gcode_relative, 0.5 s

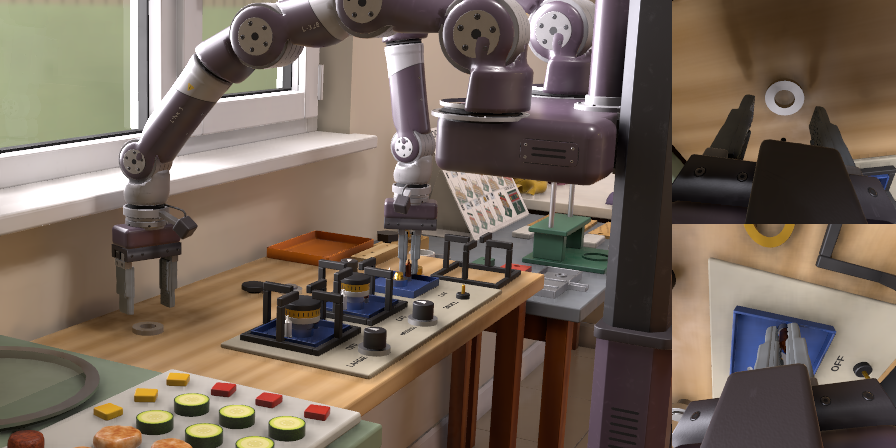R 333 -215 39, -1 0 -100, -91 -41 1, 10. L 561 263 47, -1 0 -100, -37 -93 0, 62. Base. Camera -432 1540 514, 45 -87 -21, -88 -47 3

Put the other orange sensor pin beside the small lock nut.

T1 G91 G1 X-0.3 Y-0.1 Z-1.1 A0.0 B0.0 C0.0 S50.4
